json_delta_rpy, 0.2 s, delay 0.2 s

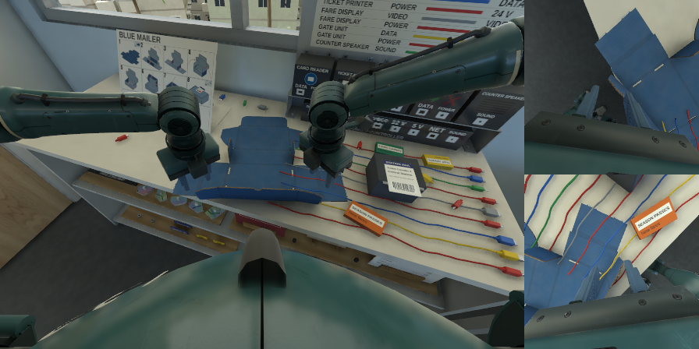R 435 -147 862, 9 -18 -98, -83 -55 2, 45. L 420 159 863, 12 13 -98, 59 -81 -4, 45. Base. Head 0 50. Camera 106 0 1257, 64 0 -77, 0 -100 0

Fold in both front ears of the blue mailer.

{"right": {"position": {"x": -3.6, "y": 0.1, "z": -0.9}, "rotation": {"roll": -0.3, "pitch": -0.2, "yaw": -0.9}}, "left": {"position": {"x": -4.4, "y": -1.1, "z": -2.1}, "rotation": {"roll": 0.6, "pitch": -1.6, "yaw": 8.2}}}
